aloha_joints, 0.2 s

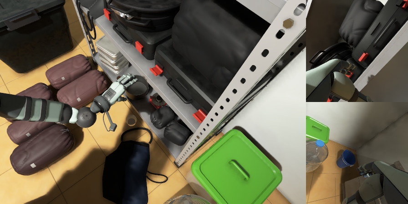R joints 155 2 59 108 53 -18 14, 453 12 236, 0 0 -100, 100 0 0, 81, tips 13 -10 103, 18 89 104, 3 90 105, -11 90 102. L joints 87 85 32 75 -38 50 -65, 406 746 -6, 42 63 -65, -36 -54 -76, 81, tips 13 10 103, 18 -89 104, 3 -90 105, -11 -90 102. Torso joints 405. Camera 517 352 650, -2 47 -88, 99 12 4
[1.518, 1.485, 0.566, 1.314, -0.664, 0.881, -1.138, 1.00, 0.013, 0.010, 0.103, 0.018, -0.089, 0.104, 0.003, -0.090, 0.105, -0.011, -0.090, 0.102, 2.712, 0.032, 1.026, 1.888, 0.928, -0.318, 0.251, 1.00, 0.013, -0.010, 0.103, 0.018, 0.089, 0.104, 0.003, 0.090, 0.105, -0.011, 0.090, 0.102, 0.405]

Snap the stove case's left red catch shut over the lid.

[1.518, 1.484, 0.567, 1.312, -0.660, 0.880, -1.136, 1.00, 0.013, 0.010, 0.103, 0.018, -0.089, 0.104, 0.003, -0.089, 0.105, -0.011, -0.090, 0.102, 2.711, 0.032, 1.027, 1.888, 0.928, -0.318, 0.251, 1.00, 0.013, -0.010, 0.103, 0.018, 0.089, 0.104, 0.003, 0.090, 0.105, -0.011, 0.090, 0.102, 0.405]
